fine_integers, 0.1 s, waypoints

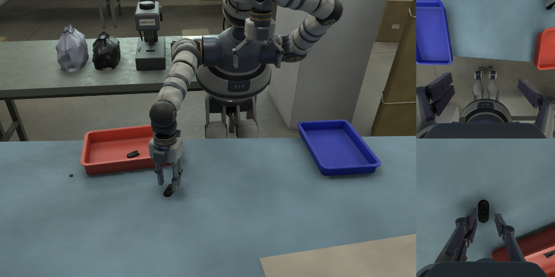R 583 -300 33, 0 0 -100, -41 -91 0, 38. L 344 -1 281, 0 0 -100, 0 -100 0, 120. Camera 1361 -265 722, -82 9 -57, 11 99 0
58266,-29983,3322,30672,-6633,-66,3770,34385,-87,28087,31414,31,15,12000

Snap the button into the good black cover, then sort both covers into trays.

58777,-29795,2608,30744,-6623,38,3770,34387,-91,28076,31414,29,12,12000
